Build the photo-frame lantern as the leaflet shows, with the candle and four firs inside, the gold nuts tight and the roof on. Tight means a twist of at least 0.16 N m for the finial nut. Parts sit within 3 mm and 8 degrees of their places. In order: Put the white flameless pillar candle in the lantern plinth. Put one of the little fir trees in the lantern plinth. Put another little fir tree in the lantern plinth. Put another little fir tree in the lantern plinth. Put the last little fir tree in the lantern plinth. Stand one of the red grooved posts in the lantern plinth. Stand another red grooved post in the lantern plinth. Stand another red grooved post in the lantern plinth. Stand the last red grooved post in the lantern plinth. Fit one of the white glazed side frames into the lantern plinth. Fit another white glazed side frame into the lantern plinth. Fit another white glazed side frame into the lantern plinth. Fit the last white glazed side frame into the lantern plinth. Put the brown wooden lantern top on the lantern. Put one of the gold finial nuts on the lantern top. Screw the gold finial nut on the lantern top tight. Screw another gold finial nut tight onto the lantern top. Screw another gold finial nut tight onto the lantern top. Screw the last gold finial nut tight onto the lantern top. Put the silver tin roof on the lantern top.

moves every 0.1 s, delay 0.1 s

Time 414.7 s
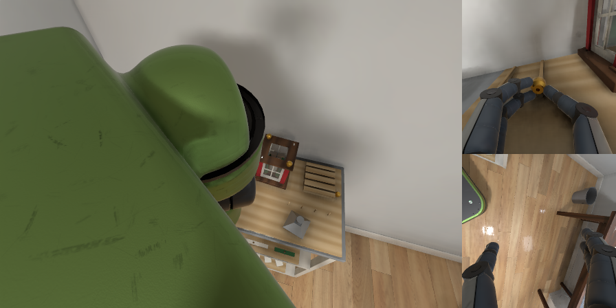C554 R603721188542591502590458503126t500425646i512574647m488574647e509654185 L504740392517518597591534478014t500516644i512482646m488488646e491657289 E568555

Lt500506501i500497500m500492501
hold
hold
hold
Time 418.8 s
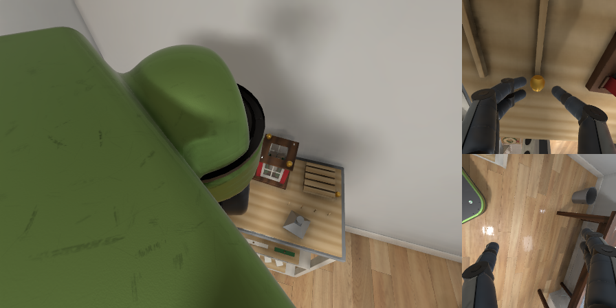C554 R603721188542591502590458503126t500425646i512574647m488574647e509654185 L505734395497599486596499472040t500529645i512472647m488472647e491648327 E568555

L500511499
L499507499
hold
hold
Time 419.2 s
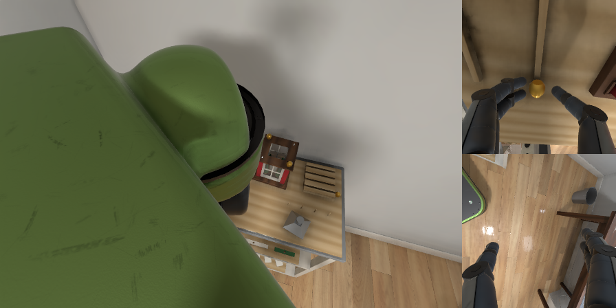C554 R603721188542591502590458503126t500425646i512574647m488574647e509654184 L505738395497599486596499472040t500529645i512472647m488472647e491647329 E568555

Lt500496500i500504500m500505500
L500499499t500495500i500505500m500506500
Li500505500
Lt500495500i500505500m500506500
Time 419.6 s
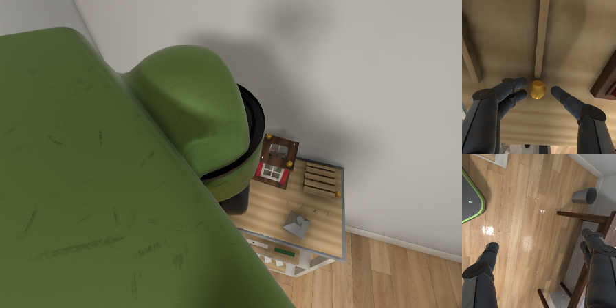C554 R603721188542591502590458503126t500425646i512574647m488574647e509654184 L505738395497599486596499472034t500526645i512475647m488475647e491647329 E568555

Lt500495500i500505500m500506500
Lt500495500i500505500m500506500
Lt500495500i500505500m500506500
Lt500495500i500505500m500506500
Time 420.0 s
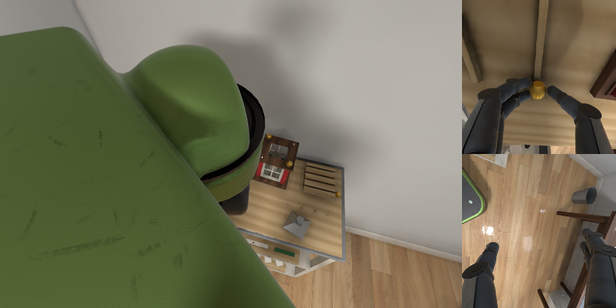C554 R603721188542591502590458503126t500425646i512574647m488574647e509654184 L505738395497599486596499472022t500521645i512480647m488482647e491647329 E568555

Lt500501500i500505500m500506500
Lt500497499i500502499m500503499
Lt500493497i500504498m500505497
Lt500487495i500506497m500507496
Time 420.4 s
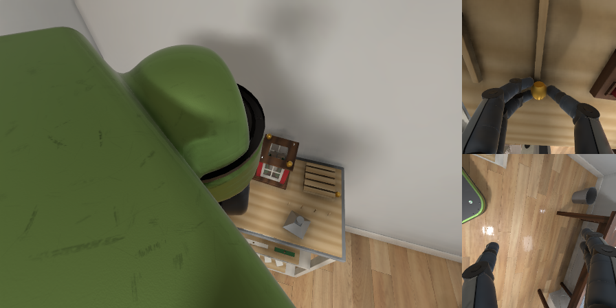C554 R603721188542591502590458503126t500425646i512574647m488574647e509654184 L505738395497599486596499472019t500520646i512483647m488485648e491647329 E568555

hold
Li500507497m500508497
Lt500491497i500507498
Lm500509497
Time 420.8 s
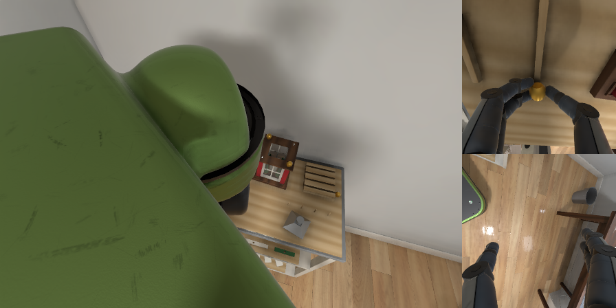C554 R603721188542591502590458503126t500425646i512574647m488574647e509654184 L505738395497599486596499472016t500517644i512484646m488485646e491647329 E568555

hold
hold
hold
L499492498502501500500
L499486498506501500500
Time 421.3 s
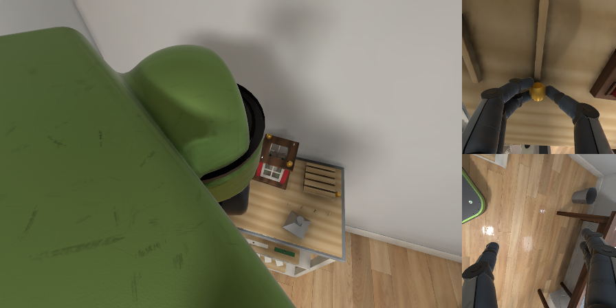C554 R603721188542591502590458503126t500425646i512574647m488574647e509654184 L505738395497599486596499472016t500517644i512484646m488485646e491647329 E568555

L499485497515501498500
L499488495525502495500
L499493495535502493500
L499495495542503491500
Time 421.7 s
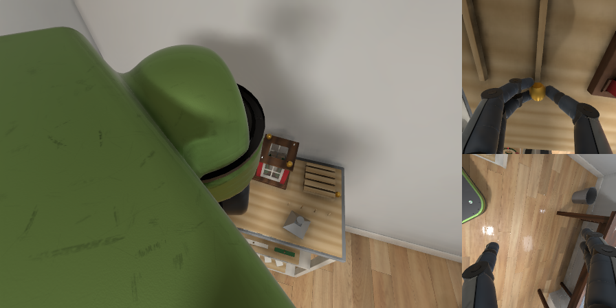C554 R603721187542591502590458503126t500425646i512574647m488574647e509654184 L505735395498600499596501471016t500517644i512484646m488485646e491651319 E568555

L499498496545503491500
L499500496547503491500
L499501497546503491500
L498503497545503491500
